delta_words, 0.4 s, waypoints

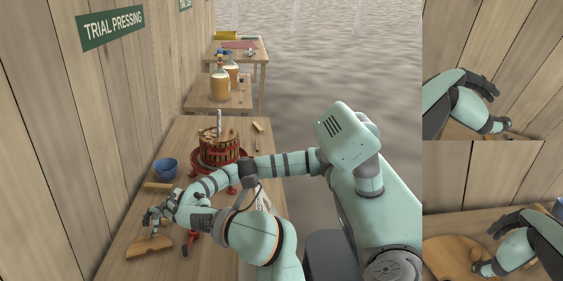R -233 753 715, -35 91 -23, -55 0 84, 46, tips 13 10 105, 20 69 105, 5 69 105. L -59 376 439, -23 29 93, 97 0 24, 34, tips 13 -15 105, 20 -62 105, 6 -63 105. Base. Camera 816, -1 48 87, 100 2 0

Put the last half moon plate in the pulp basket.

R left 9 down 25 near 5 tipaway 0 close 13t500506500i500492500m500492500 L right 0 tipaway 0t500500500i500500500m500500500 B500500500
